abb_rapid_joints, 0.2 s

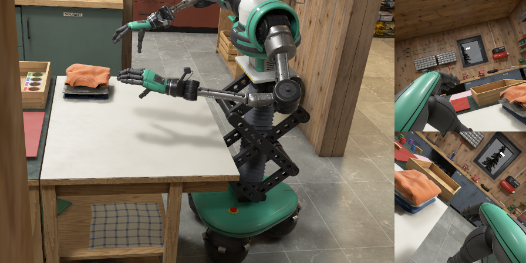R joints 66 71 -70 127 21 -54 69, 545 -209 129, 40 4 -92, 91 8 40, 96, tips 15 -12 123, 21 106 124, 4 107 125, -13 107 122, -28 105 102. L joints 5 56 -11 111 115 4 -40, 577 252 135, 69 -48 -54, -64 -7 -76, 96, tips 15 12 123, 22 -106 124, 4 -106 125, -12 -107 122, -28 -104 102. Torso joints 226. Base. Camera 786 1981 855, -23 -86 -46, -97 22 9
T_ROB_R: MoveAbsJ [66.1,71.2,-69.8,127.0,21.1,-53.9,69.2], vmax, fine, tool0;
T_ROB_R: g_MoveTo 96.0;
T_ROB_R: Set_thumb [14.9,-12.4,122.8];
T_ROB_R: Set_index [21.4,105.9,124.1];
T_ROB_R: Set_middle [3.9,106.5,125.5];
T_ROB_R: Set_ring [-12.6,107.2,121.8];
T_ROB_R: Set_little [-27.9,104.9,101.9];
T_ROB_L: MoveAbsJ [4.7,56.4,-11.1,111.3,114.8,4.3,-40.1], vmax, fine, tool0;
T_ROB_L: g_MoveTo 96.0;
T_ROB_L: Set_thumb [14.7,12.2,122.8];
T_ROB_L: Set_index [21.5,-105.7,123.9];
T_ROB_L: Set_middle [3.8,-106.1,125.2];
T_ROB_L: Set_ring [-12.2,-106.7,121.8];
T_ROB_L: Set_little [-28.4,-104.1,102.4];
Set_torso [226.1];
Set_base [0.0,0.0,0.0];

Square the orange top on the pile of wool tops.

Stop;
